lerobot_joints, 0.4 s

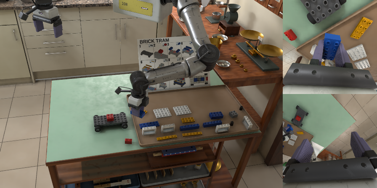R joints 99 28 -88 82 97 -97 54, 593 -140 437, 0 0 -100, 0 -100 0, 94. L joints 51 44 -74 94 62 -80 -43, 502 253 88, 0 0 -100, -100 3 0, 30. Torso joints 469. Base. Camera 1385 711 958, -71 -36 -61, -47 88 4
{"right_j1.pos": 99.3, "right_j2.pos": 28.1, "right_j3.pos": -88.0, "right_j4.pos": 81.9, "right_j5.pos": 97.2, "right_j6.pos": -97.5, "right_j7.pos": 54.4, "right_grip.pos": 100, "left_j1.pos": 51.1, "left_j2.pos": 44.2, "left_j3.pos": -74.2, "left_j4.pos": 94.2, "left_j5.pos": 61.8, "left_j6.pos": -79.8, "left_j7.pos": -43.3, "left_grip.pos": 32, "t1.pos": 469.4, "forward.pos": 0.0, "left.pos": 0.0, "turn_left.pos": 0.0}

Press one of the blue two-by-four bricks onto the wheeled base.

{"right_j1.pos": 99.3, "right_j2.pos": 28.2, "right_j3.pos": -88.0, "right_j4.pos": 81.9, "right_j5.pos": 97.2, "right_j6.pos": -97.5, "right_j7.pos": 54.4, "right_grip.pos": 100, "left_j1.pos": 56.2, "left_j2.pos": 34.0, "left_j3.pos": -76.6, "left_j4.pos": 85.7, "left_j5.pos": 62.8, "left_j6.pos": -81.9, "left_j7.pos": -59.2, "left_grip.pos": 0, "t1.pos": 469.4, "forward.pos": 0.0, "left.pos": 0.0, "turn_left.pos": 0.0}
